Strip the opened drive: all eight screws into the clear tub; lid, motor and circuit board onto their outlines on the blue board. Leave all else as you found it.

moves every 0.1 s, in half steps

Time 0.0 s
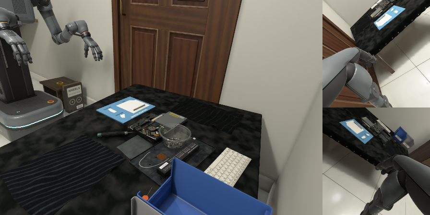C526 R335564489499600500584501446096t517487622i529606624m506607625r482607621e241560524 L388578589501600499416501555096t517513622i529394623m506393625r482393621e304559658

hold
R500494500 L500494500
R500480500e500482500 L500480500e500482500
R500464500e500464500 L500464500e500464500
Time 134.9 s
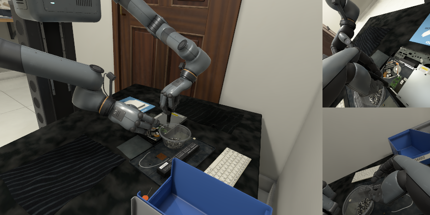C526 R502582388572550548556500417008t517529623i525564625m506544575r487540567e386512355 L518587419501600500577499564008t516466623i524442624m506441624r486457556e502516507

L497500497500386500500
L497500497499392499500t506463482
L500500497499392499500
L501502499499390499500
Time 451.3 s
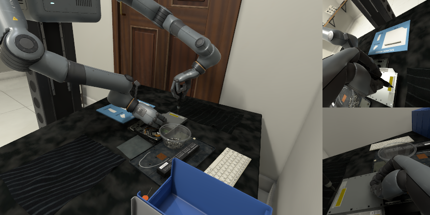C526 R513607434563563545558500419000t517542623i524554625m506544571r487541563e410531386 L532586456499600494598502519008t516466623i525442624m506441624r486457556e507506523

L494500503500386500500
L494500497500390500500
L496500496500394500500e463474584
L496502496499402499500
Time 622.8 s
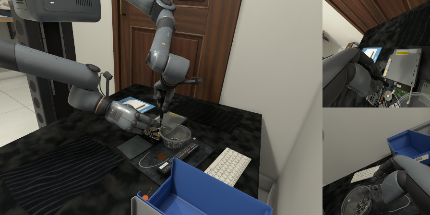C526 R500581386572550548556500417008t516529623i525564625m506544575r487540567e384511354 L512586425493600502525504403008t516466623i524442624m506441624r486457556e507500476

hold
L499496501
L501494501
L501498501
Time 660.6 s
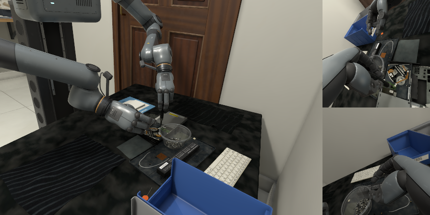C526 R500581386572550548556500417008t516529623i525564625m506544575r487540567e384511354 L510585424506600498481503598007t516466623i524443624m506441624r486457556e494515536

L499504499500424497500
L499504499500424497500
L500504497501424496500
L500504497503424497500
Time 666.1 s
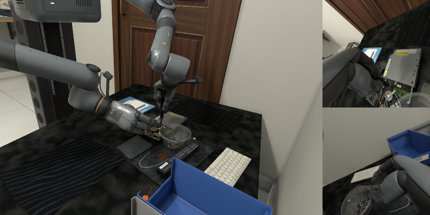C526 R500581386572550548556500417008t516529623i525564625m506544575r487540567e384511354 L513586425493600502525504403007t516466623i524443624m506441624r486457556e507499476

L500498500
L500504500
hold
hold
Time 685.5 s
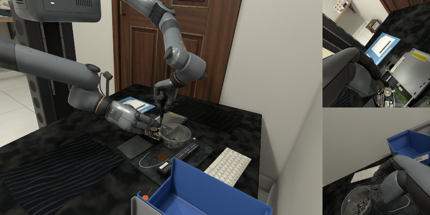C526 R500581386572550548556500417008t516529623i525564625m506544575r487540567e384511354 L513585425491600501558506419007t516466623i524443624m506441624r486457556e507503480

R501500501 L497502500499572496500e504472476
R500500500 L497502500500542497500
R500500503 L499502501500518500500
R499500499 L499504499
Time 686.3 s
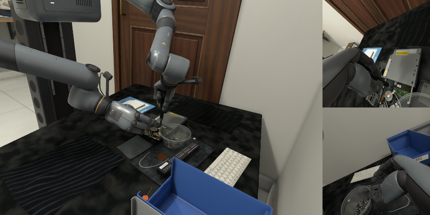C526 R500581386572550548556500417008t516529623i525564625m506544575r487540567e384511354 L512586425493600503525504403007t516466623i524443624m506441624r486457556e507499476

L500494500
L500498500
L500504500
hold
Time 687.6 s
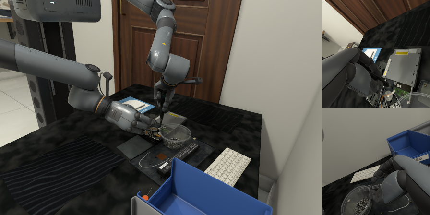C526 R500581386572550548556500417008t516529623i525564625m506544575r487540567e384511354 L513586425493600503525504403007t516466623i524443624m506441624r486457556e507499476

L500496500
hold
hold
L500502500
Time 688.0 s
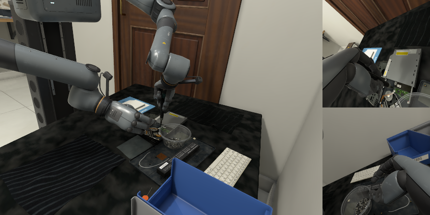C526 R500581386572550548556500417008t516529623i525564625m506544575r487540567e384511354 L513585425493600503525504403007t516466623i524443624m506441624r486457556e507499476

hold
L500502500
hold
hold
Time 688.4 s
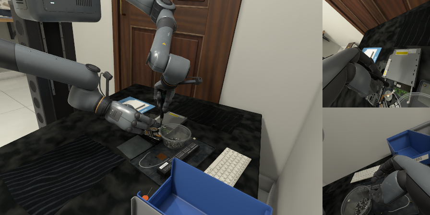C526 R500581386572550548556500417008t516529623i525564625m506544575r487540567e384511354 L513586425493600503525504403007t516466623i524443624m506441624r486457556e507499476

hold
hold
hold
hold
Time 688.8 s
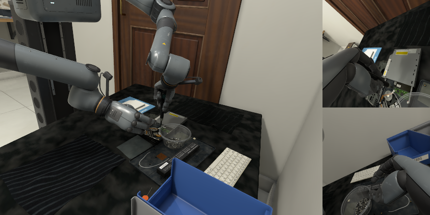C526 R500581386572550548556500417008t516529623i525564625m506544575r487540567e384511354 L513586425493600503525504403007t516466623i524443624m506441624r486457556e507499476

hold
hold
L500496503
L500494503
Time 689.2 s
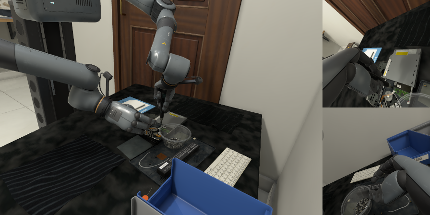C526 R500581386572550548556500417008t516529623i525564625m506544575r487540567e384511354 L513585425493600503525504403007t516466623i524443624m506441624r486457556e507499476

L500498500
L499504499
hold
hold
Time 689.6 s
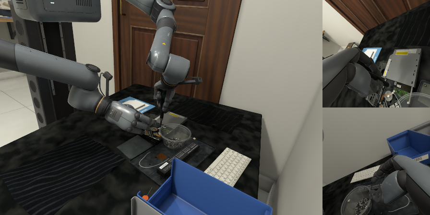C526 R500581386572550548556500417008t516529623i525564625m506544575r487540567e384511354 L513586425493600503525504403007t516466623i524443624m506441624r486457556e507499476

hold
L499502501499480499500
L500504503500460500500
L500504503500440500500
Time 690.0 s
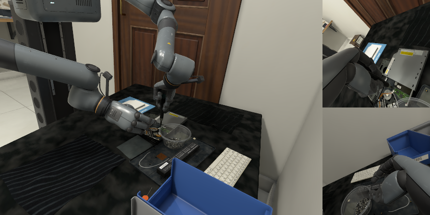C526 R500581386572550548556500417008t516529623i525564625m506544575r487540567e384511354 L512586425493600501544504410007t516466623i524443624m506441624r486457556e507500477

L500504503500428500500e507506524
L499502504500422500500
L499502504500420500500
L499502504500420500500
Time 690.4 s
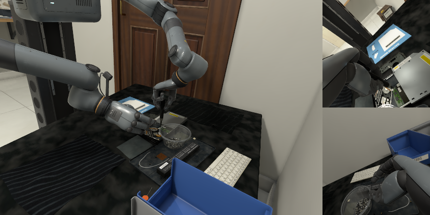C526 R500581386572550548556500417008t516529623i525564625m506544575r487540567e384511354 L512586426494600497586504449007t516466623i524443624m506441624r486457556e509502485

L499502501500420500500e512504562
L499504501500420500500
L497504503500420500500
L497502503500420500500
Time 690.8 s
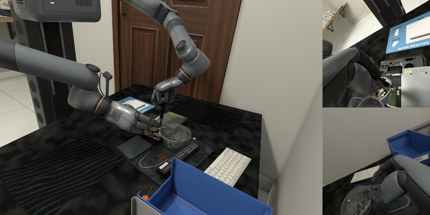C526 R500581386572550548556500417008t516529623i525564625m506544575r487540567e384511354 L511586426497600495600503507007t516466623i524443624m506441624r486457556e511503500

L496502501500420500500e501496582
L496504501500420500500
L494502500499420499500
L496502499499422499500
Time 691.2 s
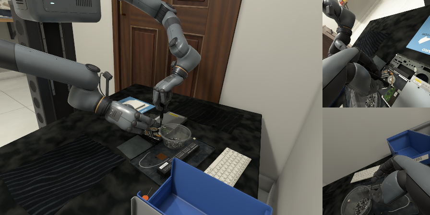C526 R500581386572550548556500417008t516529623i525564625m506544575r487540567e384511354 L511586426500600494583503556007t516466623i524443624m506441624r486457556e510501517

L496504499500424500500e492482559
L496504499500430500500
R500500500 L496504499499438499500
L497504500499446499500
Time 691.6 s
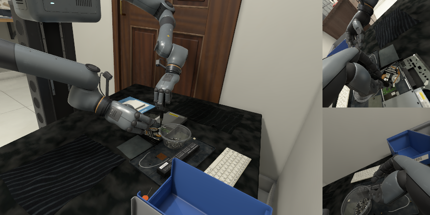C526 R500581386572550548556500417008t516529623i525564625m506544575r487540567e384511354 L510586425504600495539503592007t516466623i524443624m506441624r486457556e509498527

L497504500499448499500
L500502500499444499500e454556539
L500502500500438500500
L501502499499430499500
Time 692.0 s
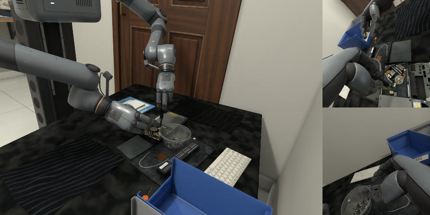C526 R500581386572550548556500417008t516529623i525564625m506544575r487540567e384511354 L510585425505600497497503600007t516466623i524443624m506441624r486457556e500509535

L501502499500424497500
L499502499500420497500
L499502496500420497500
L499502496500420497500
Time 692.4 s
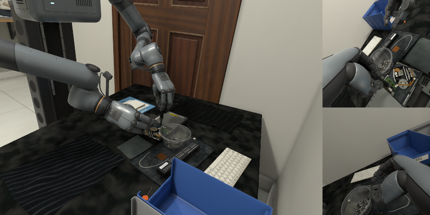C526 R500581386572550548556500417008t516529623i525564625m506544575r487540567e384511354 L510585424506600500442504581007t516466623i524443624m506441624r486457556e482528534

L499502496501420499500
L499502496501420499500
L500502497503420497500
L500502497503420497500
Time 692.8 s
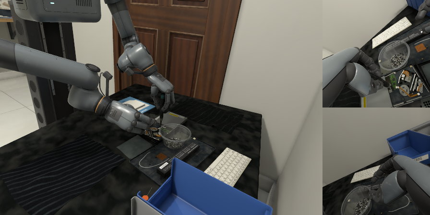C526 R500581386572550548556500417008t516529623i525564625m506544575r487540567e384511354 L511585423505600504406504534007t516466623i524443624m506441624r486457556e468540521

L500500497501422499500
L500494497501434499500
L501488499501448499500
L503482503501472499500
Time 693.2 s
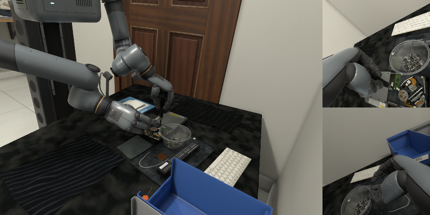C526 R500581386572550548556500417008t516529623i525564625m506544575r487540567e384511354 L511584423503600506400504492007t516466623i524443624m506441624r486457556e460544506

L506482506e506498494
L504488504e509498503
L501496501500500500500e504498501
hold
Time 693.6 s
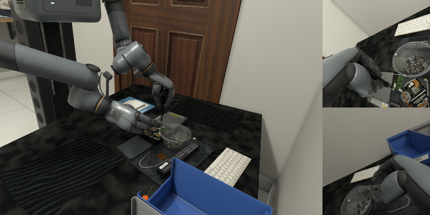C526 R500581386572550548556500417008t516529623i525564625m506544575r487540567e384511354 L512581424503600506401504489007t516466623i524443624m506441624r486457556e461543505

hold
L500490500500510500500
L501480499500524500500
L500472497501552501500
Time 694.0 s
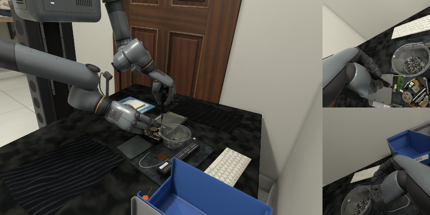C526 R500581386572550548556500417008t516529623i525564625m506544575r487540567e384511354 L512578423504600506400504503007t516466623i524443624m506441624r486457556e462543507

L500466494500580503500e542482575
L500462494499596501500e556468589
R503500503 L501460490499604501500e567454586
R511504508 L507462479499600501500e575446557
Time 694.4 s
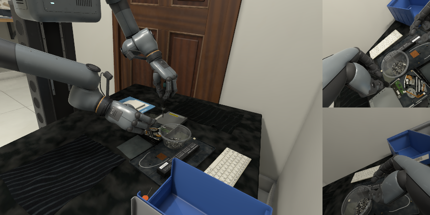C526 R501581387572550548556500417008t516529623i525564625m506544575r487540567e384511354 L512571422507600503427503568007t516466623i524443624m506441624r486457556e473537524

R524510515 L515462462499592501500e585442528
R544518526 L524462445499582501500
R561526540 L531462432497574503500
R567528546 L531468432499566504500
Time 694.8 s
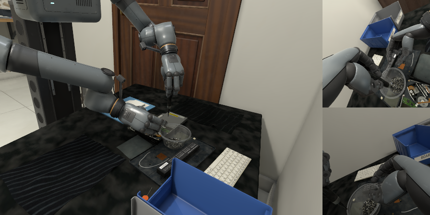C526 R511586394572550549556500417008t516529623i525564625m506544575r487540567e393516358 L517563409507600498478503597007t516466623i524443624m506441624r486457556e492524524

R564526546 L529472436499560501500
R547520535 L521488456499542501500
R531514522 L512504473499524501500
R516506510 L504518487499510501500
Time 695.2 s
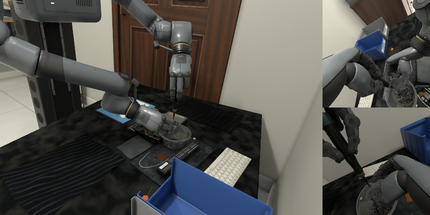C526 R521590400572550548556500417008t516529623i525564625m506544575r487540567e403521366 L520563401506600497505503600007t516466623i524443624m506441624r486457556e501517514

L501524496
R500500503 L501520501
R499500501 L500514503
R499500499 L499506499
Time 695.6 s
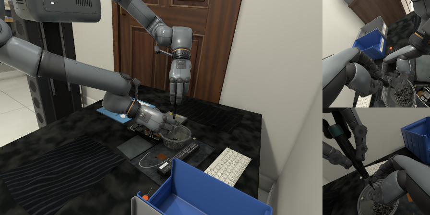C526 R521590401572550548556500417008t516529623i525564625m506544575r487540567e404521367 L520566401506600496506503600007t516466623i524443624m506441624r486457556e501518514

L499502499
hold
hold
Rt501502500i500497500
Rt500504500i499495500
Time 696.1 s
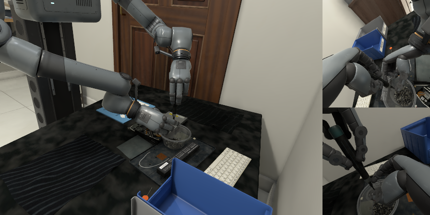C526 R521590400572550548556500417006t517530623i525562625m506544575r487540567e404521367 L520567401506600496505503600007t516466623i524443624m506441624r486457556e500518514

hold
Rt500504500i500495500
Ri499495500
Rt500503501i499495500
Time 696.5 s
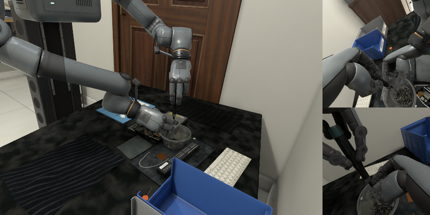C526 R521590400572550548556500417000t517534623i524556625m506544575r487540567e404521367 L520567401506600496505503600007t516466623i524443624m506441624r486457556e500518514

Rt500503501i499494500
Rt500504500
Rt500502499i500497499
Rt501503498i500497498m500500498r500500498
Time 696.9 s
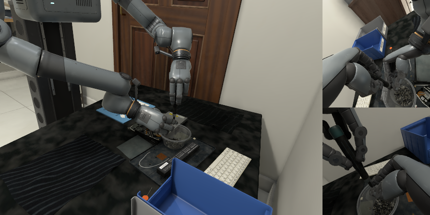C526 R521590400572550548556500417000t517535624i524552625m506544575r487540567e404521367 L520567401506600496505503600007t516466623i524443624m506441624r486457556e500518514

Rm500500497r500500497
Ri500499499
Rt500504499m500500498r500500498
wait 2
L500494500
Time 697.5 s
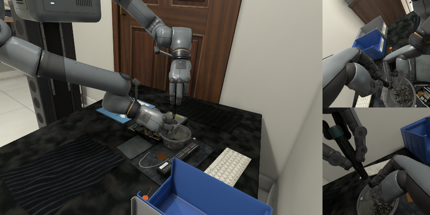C526 R521590400572550548556500417000t516534624i524551625m506544571r487540563e404521367 L520567401506600497505503600007t516466623i524443624m506441624r486457556e500518514

L500488500
L499482499
L500476497
L501470499
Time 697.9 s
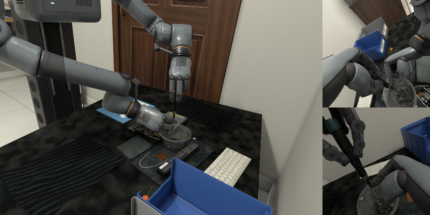C526 R521590400572550548556500417000t516536623i524549624m506544571r487540563e404521367 L520564401506600497505503600007t516466623i524443624m506441624r486457556e501517514

Rt501505500i500500499m500500499 L500468500
Ri500499500 L499478501
Rt501505499i500501500
Rt501505499i500501500m500500501 L500500500
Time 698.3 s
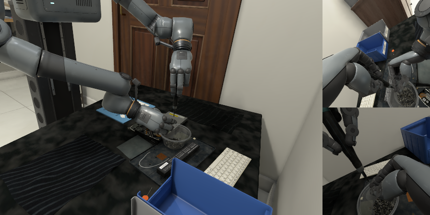C526 R521590400572550548556500417000t516538624i524549625m506544571r487540563e404521367 L520559401506600496505503600007t516466623i524443624m506441624r486457556e502516514

Rt501505499i500498499
hold
hold
Rm500500499
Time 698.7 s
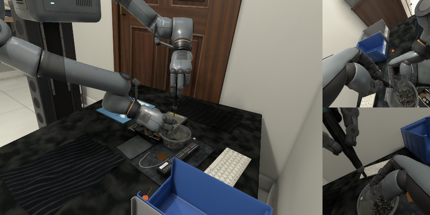C526 R521590400572550548556500417000t516540623i524551625m506544572r487540563e404521367 L520559401506600496505503600007t516466623i524443624m506441624r486457556e502516514

hold
hold
hold
hold
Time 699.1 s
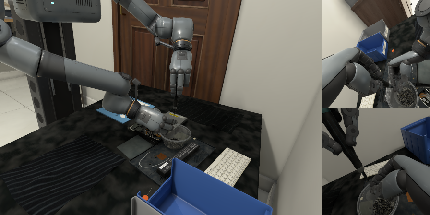C526 R521590400572550548556500417000t516540623i524551625m506544571r487540563e404521367 L520559401506600496505503600007t516466623i524443624m506441624r486457556e502516514

hold
Ri500497499
Rt501502499
hold
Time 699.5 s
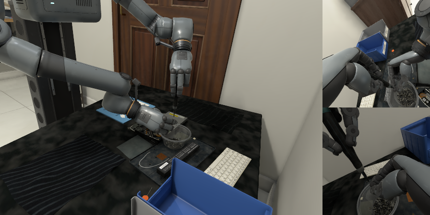C526 R521590400572550548556500417000t516540623i524551625m506544571r487540563e404521367 L520559401506600496505503600007t516466623i524443624m506441624r486457556e502516514

hold
hold
hold
hold
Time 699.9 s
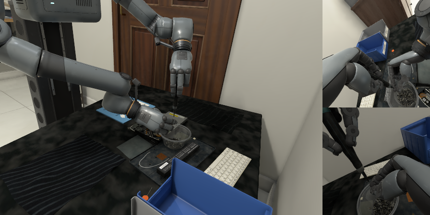C526 R521590400572550548556500417000t516540623i524551625m506544571r487540563e404521367 L520559401506600496505503600007t516466623i524443624m506441624r486457556e502516514

hold
hold
Ri500498499
hold
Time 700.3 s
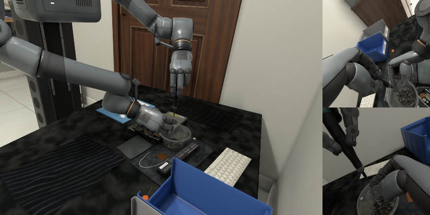C526 R521590400572550548556500417000t516540623i524551625m506544571r487540563e404521367 L520559401506600496505503600007t516466623i524443624m506441624r486457556e502516514

hold
hold
L503500511
Rt500499500i500501500m500500501r500500501 L509500525499500499500
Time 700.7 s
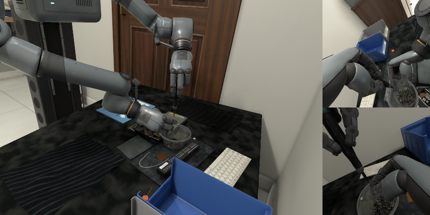C526 R521590400572550548556500417000t516540623i524551625m506544571r487540563e404521367 L520559401506600496505503600007t516466623i524443624m506441624r486457556e502516515

Rt500495500i500506500m500500503r500500502 L517498542
Rt500492500i501509500m500500504r500500503 L526498559
L527502569
R499500501 L528508572
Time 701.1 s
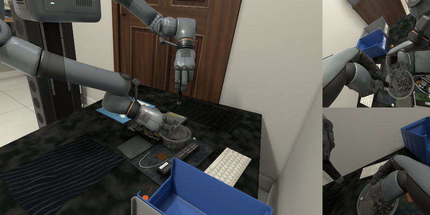C526 R521590400572550548556500417000t516534623i524558625m506544574r487540566e404521367 L525559411506600496505504600007t516466623i524443624m506441624r486457556e501513526

R497500511t500499500 L529520573
R495500526 L530534575
R491500547 L532544576
R485502564501498499500 L532550576
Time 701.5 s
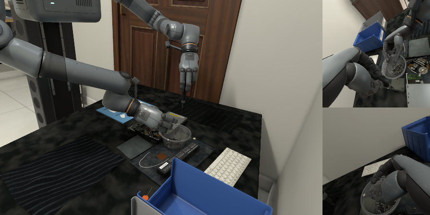C526 R520590406572550548556500417004t516532623i525560625m506544575r487540566e404522368 L532566430506600496505504600007t516466623i524443624m506441624r486457556e498509538

R484502574e503516520 L530552578
R482502578501498499500 L529552573
R484502579 L526546562
R484504577500498500500 L517540545
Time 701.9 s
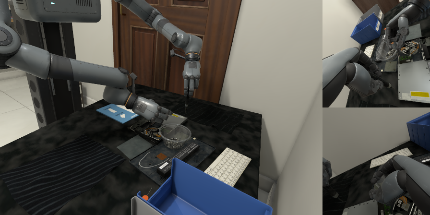C526 R516591423572549550557500418004t516532623i525560625m506544575r487540566e404527374 L539578445506600496505504600007t516466623i524443624m506441624r486457556e494507545

R486514565497498503500 L510526524
R489528551496498507500 L504516507
R493546530490498513500
R497556514487500516500 L500502500
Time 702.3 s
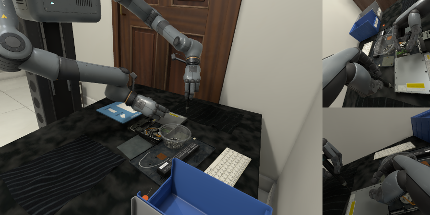C526 R514597434568555549558500419004t516532623i525560625m506544575r487540566e407530380 L540582448506600496505504600007t516466623i524443624m506441624r486457556e494508545

R501546504489500514500
R501530501493500510500
R500514500497500506500
hold
